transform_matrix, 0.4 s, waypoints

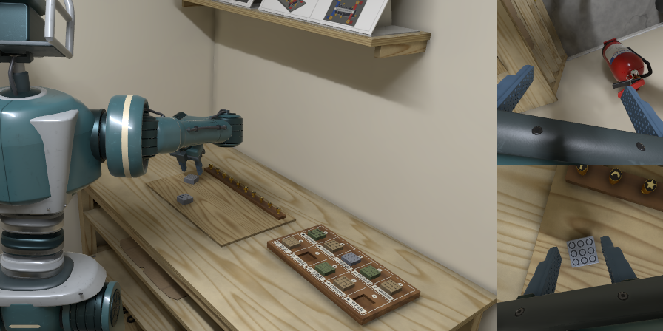R 606 -332 935, 36 -18 -91, -45 -89 0, 51. L 316 156 1373, 0 0 -100, 0 100 0, 110. Base. Camera -1032 -379 1688, 91 -8 -41, -7 -100 5
right matrix: 0.819 -0.448 0.359 0.606 -0.409 -0.894 -0.185 -0.332 0.404 0.004 -0.915 0.935; gripper: 0.051
left matrix: -1.000 -0.001 0.000 0.316 -0.001 1.000 -0.001 0.156 0.000 -0.001 -1.000 1.373; gripper: 0.110
base: 0.000 0.000 0.000

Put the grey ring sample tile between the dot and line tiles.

right matrix: 0.819 -0.448 0.359 0.604 -0.408 -0.894 -0.185 -0.331 0.403 0.005 -0.915 0.916; gripper: 0.020
